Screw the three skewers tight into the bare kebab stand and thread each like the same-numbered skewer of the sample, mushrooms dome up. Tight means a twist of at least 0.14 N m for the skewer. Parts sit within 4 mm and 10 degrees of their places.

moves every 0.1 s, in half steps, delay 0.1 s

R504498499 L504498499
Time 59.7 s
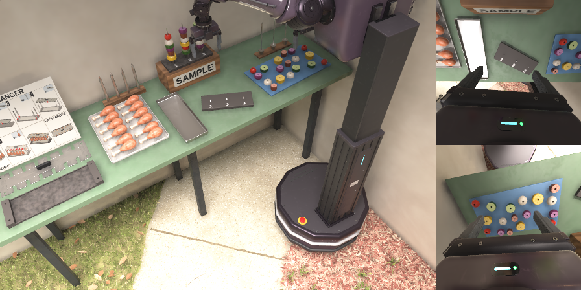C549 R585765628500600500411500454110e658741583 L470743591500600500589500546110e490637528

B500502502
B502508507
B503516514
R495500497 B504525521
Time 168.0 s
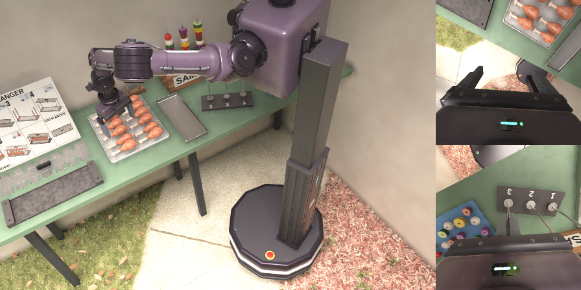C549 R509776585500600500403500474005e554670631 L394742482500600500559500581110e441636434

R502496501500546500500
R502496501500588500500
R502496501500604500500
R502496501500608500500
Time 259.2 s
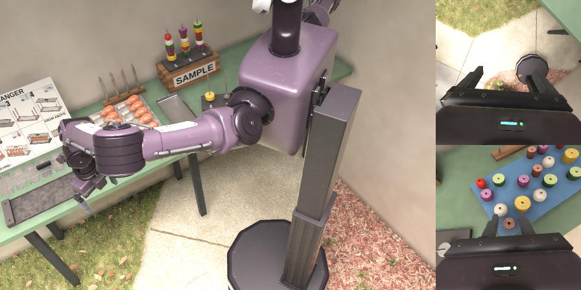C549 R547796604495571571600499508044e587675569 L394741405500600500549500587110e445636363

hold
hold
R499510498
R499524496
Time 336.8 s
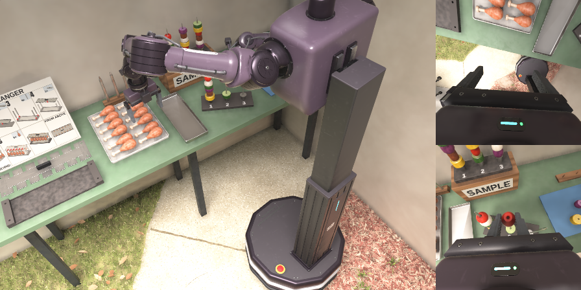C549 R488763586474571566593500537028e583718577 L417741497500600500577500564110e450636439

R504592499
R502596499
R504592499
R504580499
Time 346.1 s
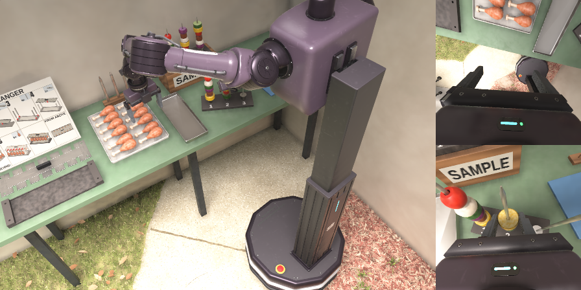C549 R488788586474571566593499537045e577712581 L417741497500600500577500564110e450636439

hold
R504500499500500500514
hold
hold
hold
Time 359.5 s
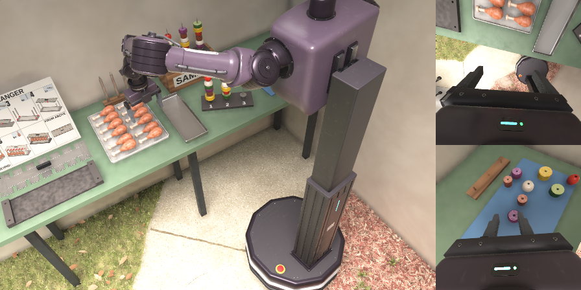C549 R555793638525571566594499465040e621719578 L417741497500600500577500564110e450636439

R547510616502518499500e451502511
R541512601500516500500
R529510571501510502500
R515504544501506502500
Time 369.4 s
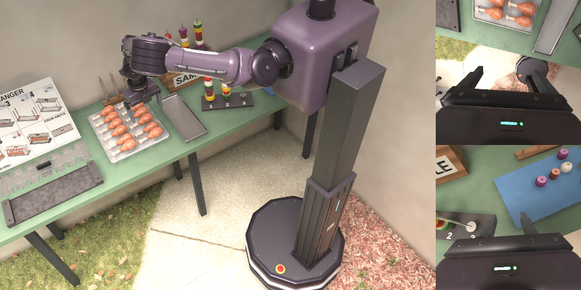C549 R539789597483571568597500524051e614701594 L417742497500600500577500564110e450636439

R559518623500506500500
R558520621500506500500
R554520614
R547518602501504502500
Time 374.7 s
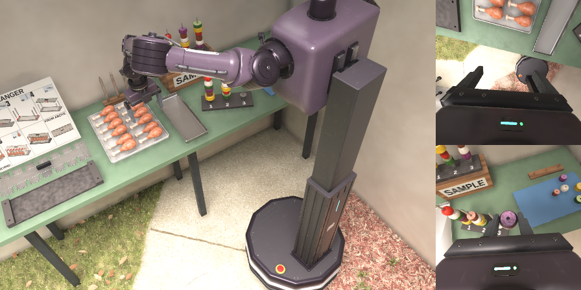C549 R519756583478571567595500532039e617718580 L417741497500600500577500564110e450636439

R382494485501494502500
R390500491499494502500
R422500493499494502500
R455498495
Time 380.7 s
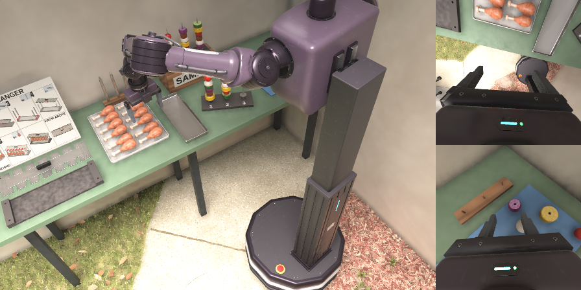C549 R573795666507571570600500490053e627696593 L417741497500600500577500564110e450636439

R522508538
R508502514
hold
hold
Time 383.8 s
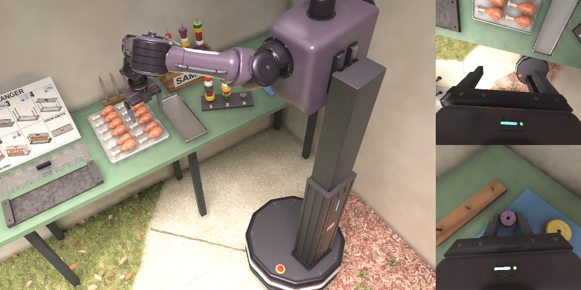C549 R577807676509571570599499488040e617704591 L417741497500600500577500564110e450636439

hold
R501484498
R498466494501498502500
R491448480
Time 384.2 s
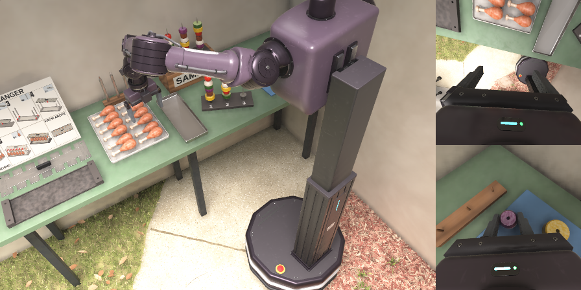C549 R577805676509571570599500487040e618703592 L417741497500600500577500564110e450636439

R481438459501496502500
R464438431500492500500
R449442408502490499500e530472503
R440446394502488499500
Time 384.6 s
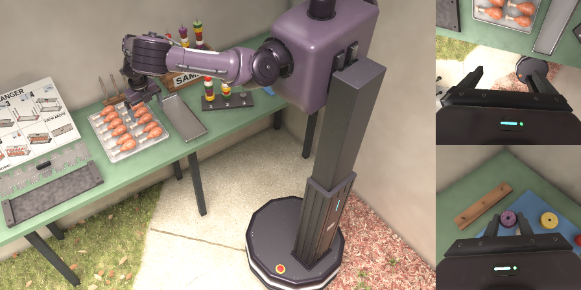C549 R571792664505571571600501492040e628696593 L417741497500600500577500564110e450636439

R436450388499488498500
R436450387499488498500
R438450386500488500500
R438450386500488500500
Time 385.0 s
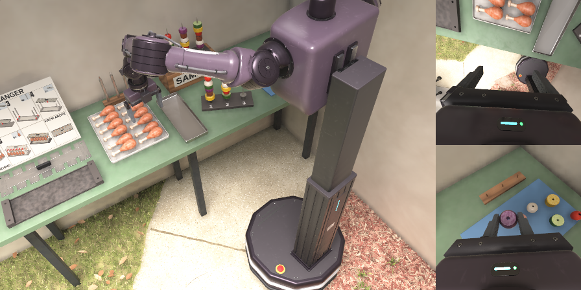C549 R557780640499570571600500501040e632693592 L417741497500600500577500564110e450636439

R437450384500488500500
R435450385500488500500
R435450385500486500500
R436450387500486500500
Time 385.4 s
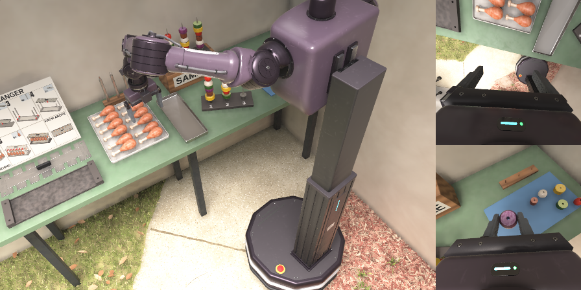C549 R543769615492570571599500511040e629702589 L417741497500600500577500564110e450636439

R438450386500488500500
R437452390500488500500
R432456398502486499500
R422468421500482500500
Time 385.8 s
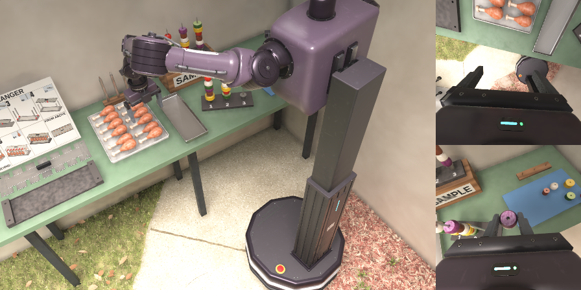C549 R528758590484570569598500522040e621723573 L417741497500600500577500564110e450636439

R417482449500478500500
R431492474500480500500
R456498491498486501500
R481500499
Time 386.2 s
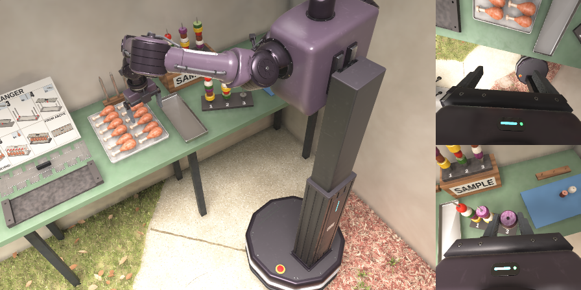C549 R512755581475570567594499535040e605728570 L416742497500600500577500564110e450636439

R498500499501498502500
hold
hold
hold
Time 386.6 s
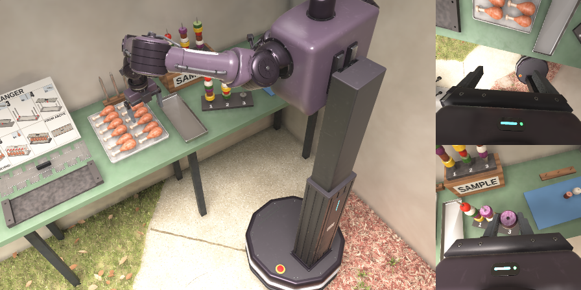C549 R510755580474570566593500537040e603727571 L417741497500600500577500564110e450636439

hold
R505498503
hold
hold
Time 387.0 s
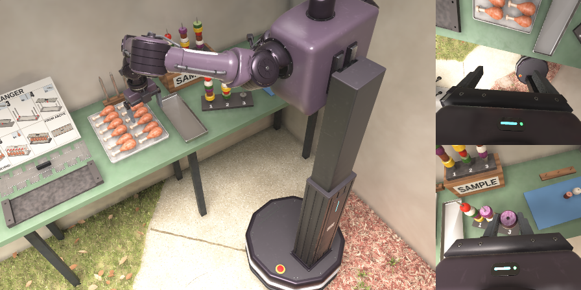C549 R510755581474570566593500537040e604727571 L417742497500600500577500564110e450636439

hold
hold
hold
R500500508
R496502517
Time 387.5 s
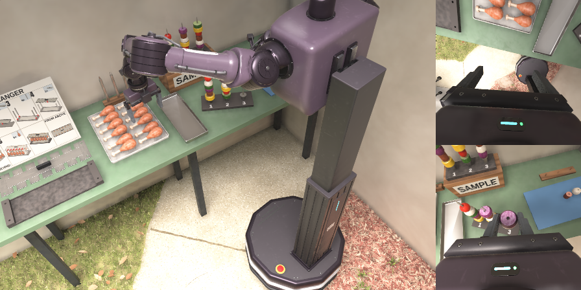C549 R510755581474570566593500537040e604727571 L417741497500600500577500564110e450636439

R496508526498500499500
R495512528
R497520519
R500528506
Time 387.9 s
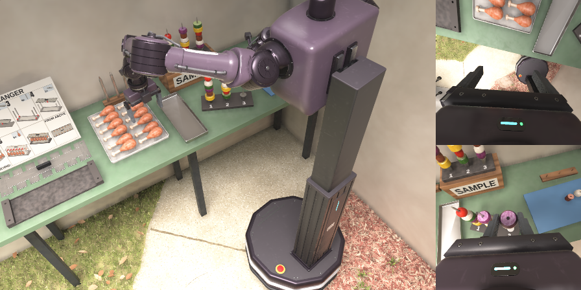C549 R508757587474571566593500537040e603725574 L417741497500600500577500564110e450636439

R502546499
R502564499
R504578499
R504588499
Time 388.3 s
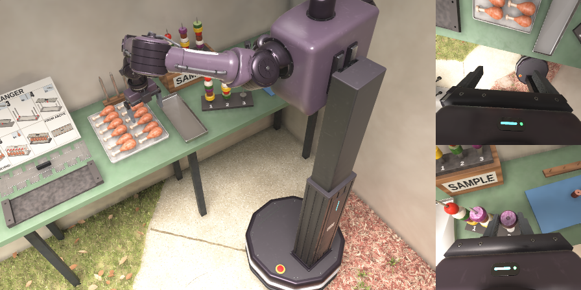C549 R508770587474571566593500537040e600717583 L417741497500600500577500564110e450636439

R504592499
R504592499
R504584499
R506572498
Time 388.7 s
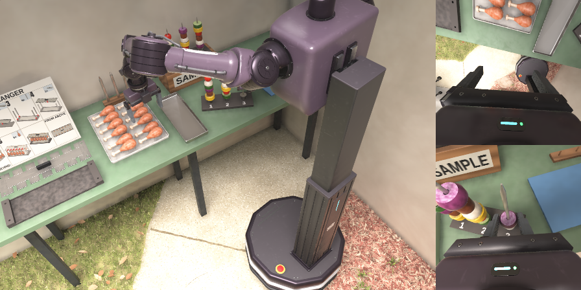C549 R508790587475571566593499536040e589707589 L417741497500600500577500564110e450636439

R504548499
R504522499
R504506499
R504502499
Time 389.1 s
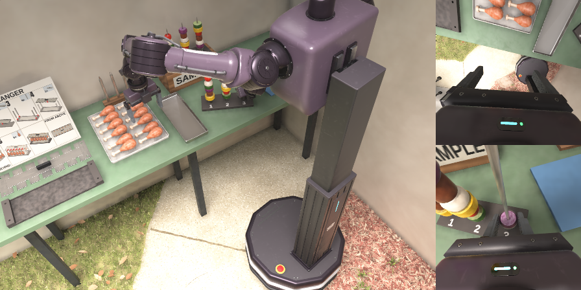C549 R508799587474571566593500537040e583707587 L417741497500600500577500564110e450636439

hold
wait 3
R503498497
hold
R504500499
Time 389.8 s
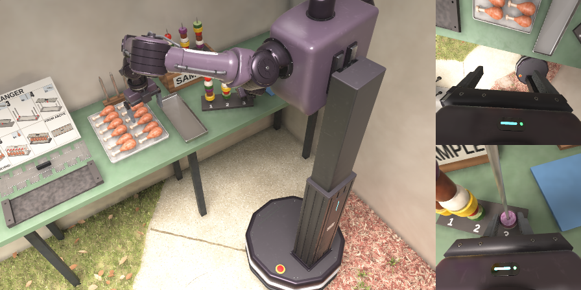C549 R508799587474571566593500537040e583707587 L417741497500600500577500564110e450636439

hold
hold
R504500499500500500514
hold
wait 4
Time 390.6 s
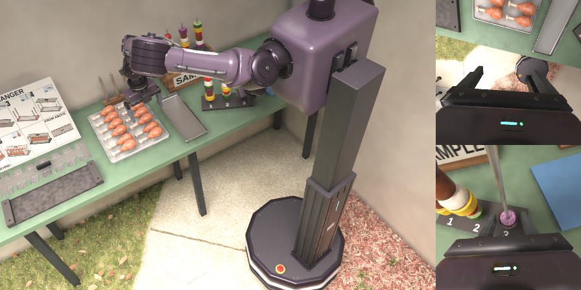C549 R509800587474571566593500537054e583707587 L417741497500600500577500564110e450636439

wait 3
R509494485
R515488471
R529482453
R544478445501500502497
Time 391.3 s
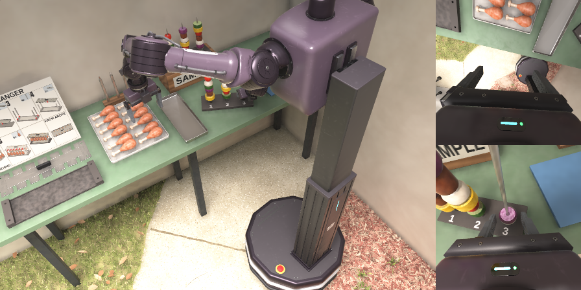C549 R510799584474571566593500537054e584708587 L417741497500600500577500564110e450636439

R567478462
R585482493500500500500
R590490535
R586496571
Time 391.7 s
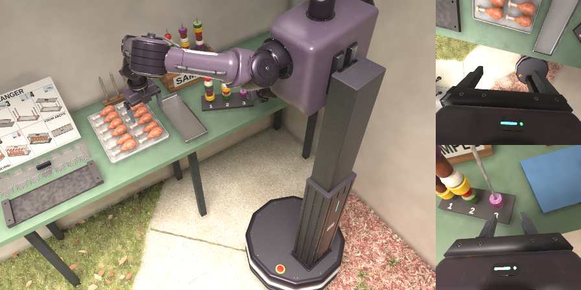C549 R524794576474571565593500537051e593707590 L417741497500600500577500564110e450636439

R578502595
R570504604
R562502598
R557502584e533446516
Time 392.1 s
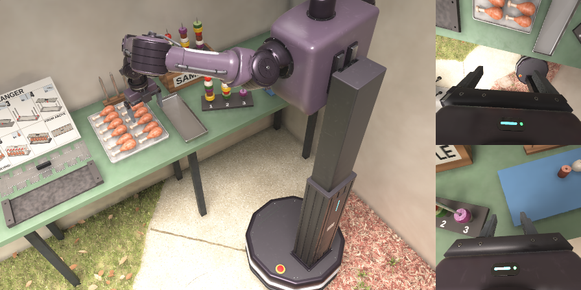C549 R541794595473571565593500537051e595686600 L417741497500600500577500564110e450636439

R557502584e587480509
R565502599e610492501
R569502608e605496491
R570502610e597502483
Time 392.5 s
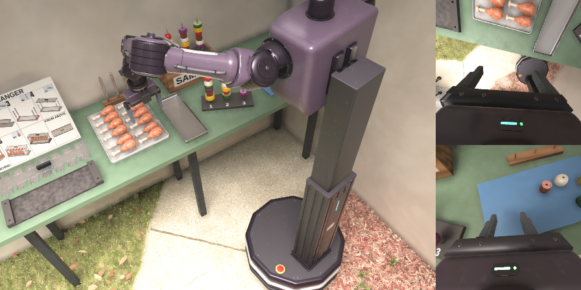C549 R553795616474571565593500537051e610679602 L417742497500600500577500564110e450636439

R570504610e589508477
R568502611e576512474
R566502605e559516474
R562504596e543520476
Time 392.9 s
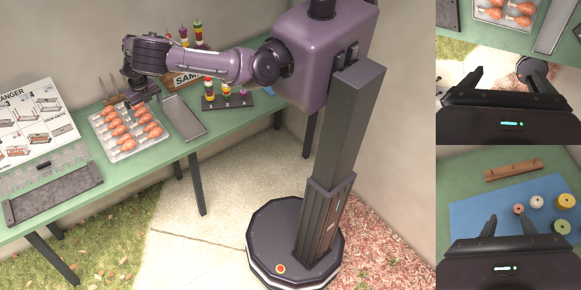C549 R568796641474571565593500537051e630680597 L417741497500600500577500564110e450636439

R553504579e521518486
R536504553e503512495
R520502528
R507500511
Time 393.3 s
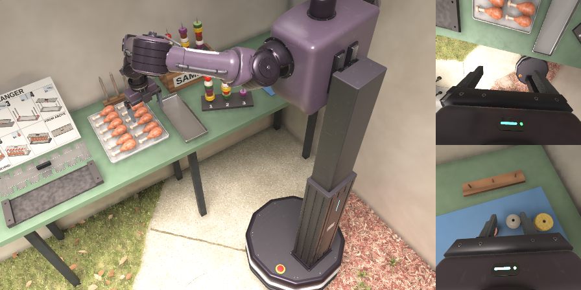C549 R579797658474571565593500537051e636683594 L417741497500600500577500564110e450636439

hold
hold
hold
hold
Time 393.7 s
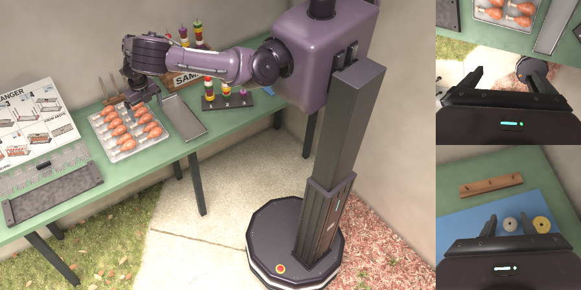C549 R579797660474571565593500537051e636683594 L417741497500600500577500564110e450636439

hold
R499498498
R499498496
hold
hold
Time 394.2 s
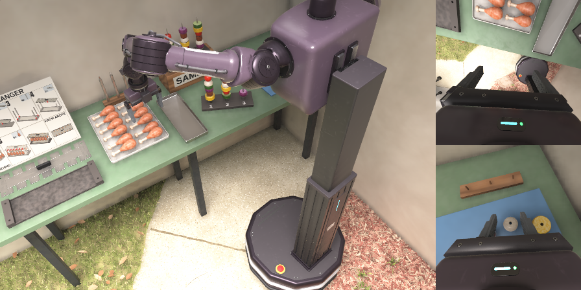C549 R579797660474571565593500537051e636683594 L417741497500600500577500564110e450636439

hold
R504508499
R506520498
R505534497
R505540497
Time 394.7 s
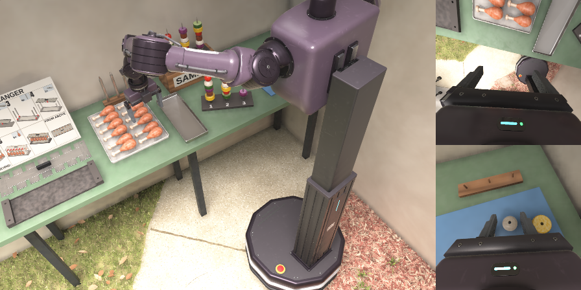C549 R580800660474571565593500537051e634685594 L417741497500600500577500564110e450636439

R501532498
R501518498
R501506498
hold
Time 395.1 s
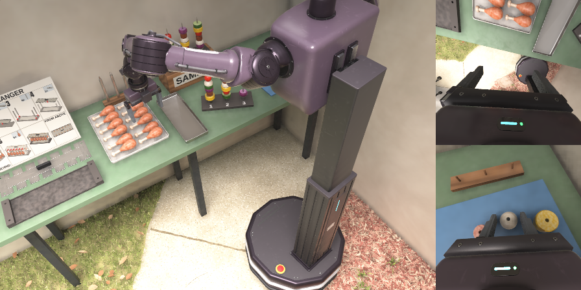C549 R580807660474571565593500537051e630690594 L417741497500600500577500564110e450636439

hold
R502498499502500499479
hold
hold
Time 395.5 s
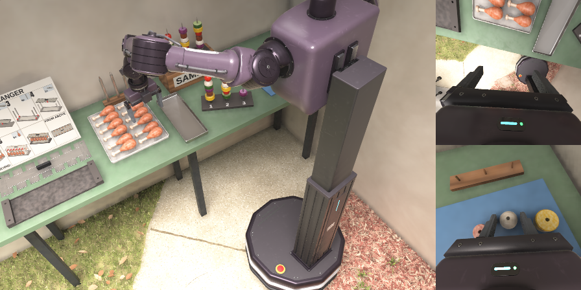C549 R580807660474571566593500537051e630690594 L417741497500600500577500564110e450636439

hold
hold
hold
hold
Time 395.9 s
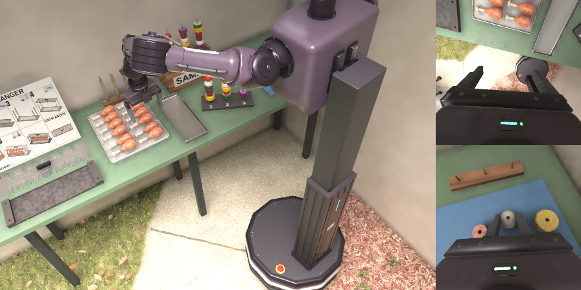C549 R580807660474571566593500537034e630690594 L417741497500600500577500564110e450636439

R499498498500500500494
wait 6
R502486499
R501470496501500502500
R492452486
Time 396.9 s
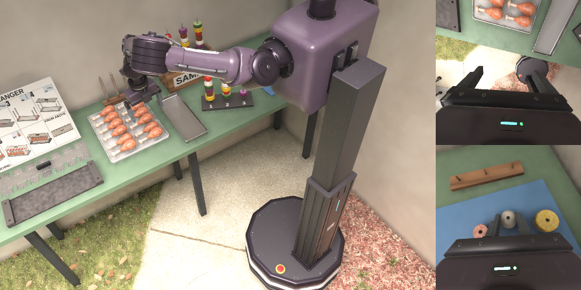C549 R580806660474571566593500537034e631689594 L417741497500600500577500564110e450636439

R482440470
R464438447
R448440425
R436442411e507478502
